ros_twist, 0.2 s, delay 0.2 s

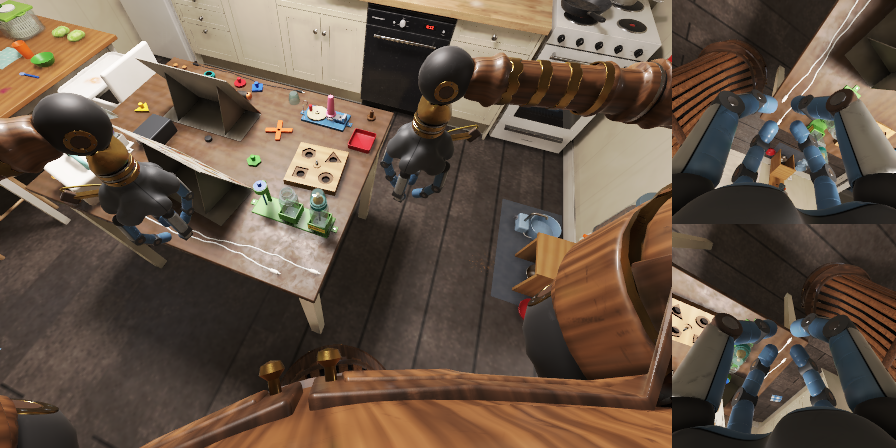R 480 -266 376, 0 0 -100, -71 71 0, 32, tips 0 -26 179, 25 0 179, 0 25 179, -25 0 179. L 480 274 375, -1 0 -100, 71 71 0, 32, tips 0 26 178, 25 0 179, 0 -25 178, -25 0 179. Base. Head -12 60. Camera 100 -12 936, 49 -10 -87, -20 -98 0

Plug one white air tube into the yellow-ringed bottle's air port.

right_twist: {linear: {x: -0.002, y: 0.001, z: 0.001}, angular: {x: 0.00, y: 0.00, z: 0.00}}
right_gripper: {position: 0.032}
right_thumb: {thumb_x: 0.000, thumb_y: 0.000, thumb_z: 0.000}
right_index: {index_x: 0.000, index_y: 0.000, index_z: 0.000}
right_middle: {middle_x: 0.000, middle_y: 0.000, middle_z: 0.000}
right_ring: {ring_x: 0.000, ring_y: 0.000, ring_z: 0.000}
left_twist: {linear: {x: -0.002, y: 0.001, z: 0.000}, angular: {x: 0.00, y: 0.00, z: 0.00}}
left_gripper: {position: 0.032}
left_thumb: {thumb_x: 0.000, thumb_y: 0.000, thumb_z: 0.000}
left_index: {index_x: 0.000, index_y: 0.000, index_z: 0.000}
left_middle: {middle_x: 0.000, middle_y: 0.000, middle_z: 0.000}
left_ring: {ring_x: 0.000, ring_y: 0.000, ring_z: 0.000}
cmd_vel: {linear: {x: -0.011, y: 0.213}, angular: {z: -0.32}}
head: {pan: 0.00, tilt: 0.00}
